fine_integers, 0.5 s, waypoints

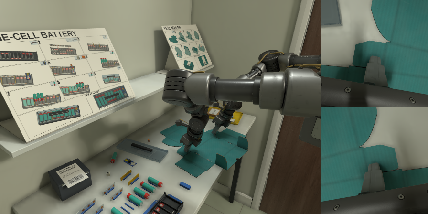R 577 -56 18, 34 12 -93, 6 -99 -11, 0. L 561 191 18, 36 -7 -93, 6 -99 10, 0. Base. Camera -9 839 613, 70 -59 -39, -64 -77 0
57654,-5639,1780,-29780,-637,-5348,0,56079,19112,1760,30059,1148,5487,0,0,0,0

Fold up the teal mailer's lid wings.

59281,-5948,3628,-29786,-980,-5545,10,57364,19484,3714,30031,1461,5750,0,-14,0,-12
